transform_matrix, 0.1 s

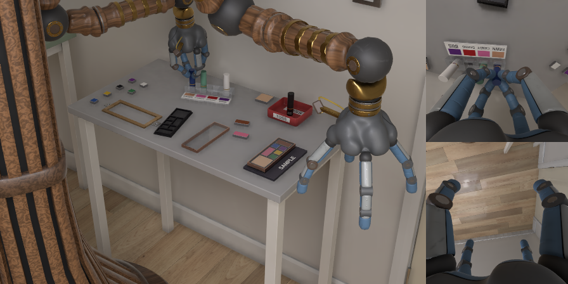R 494 -579 237, 3 0 -100, 88 -48 3, 195, tips 0 -110 179, 109 0 179, 0 109 179, -109 0 179. L 540 354 78, 13 11 -99, -99 -7 -14, 13, tips 0 16 178, 17 0 179, 1 -17 178, -16 0 177. Camera -215 -1402 1017, 36 76 -54, 90 -44 -2
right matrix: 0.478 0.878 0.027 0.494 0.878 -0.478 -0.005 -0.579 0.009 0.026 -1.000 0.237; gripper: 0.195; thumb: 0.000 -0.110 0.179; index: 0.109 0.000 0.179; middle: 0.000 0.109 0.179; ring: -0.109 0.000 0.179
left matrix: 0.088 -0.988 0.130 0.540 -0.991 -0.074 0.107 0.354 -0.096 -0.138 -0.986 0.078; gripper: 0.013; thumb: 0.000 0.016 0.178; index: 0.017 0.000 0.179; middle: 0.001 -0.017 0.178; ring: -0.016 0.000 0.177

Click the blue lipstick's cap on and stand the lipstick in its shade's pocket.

right matrix: 0.478 0.878 0.028 0.494 0.878 -0.478 -0.005 -0.579 0.009 0.027 -1.000 0.237
left matrix: 0.089 -0.988 0.130 0.540 -0.991 -0.075 0.109 0.354 -0.098 -0.139 -0.986 0.077; gripper: 0.000; thumb: 0.000 0.001 0.169; index: -0.007 0.000 0.164; middle: 0.000 0.006 0.164; ring: 0.005 0.000 0.164
